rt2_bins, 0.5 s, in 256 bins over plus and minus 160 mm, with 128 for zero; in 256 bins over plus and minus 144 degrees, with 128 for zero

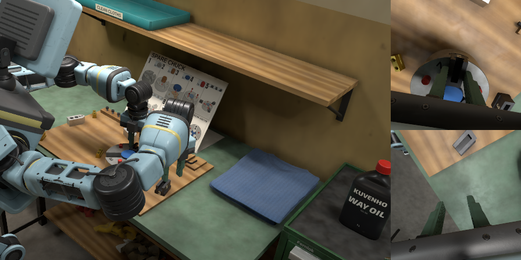R 464 -405 161, 0 0 -100, 100 -3 0, 41. L 520 -120 84, 0 0 -100, 47 -88 0, 29. Base. Camera -164 -1168 893, 58 64 -50, 78 -62 11

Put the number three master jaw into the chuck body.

0 128 128 128 128 128 128 161 128 128 128 128 128 128 161 128 128 128
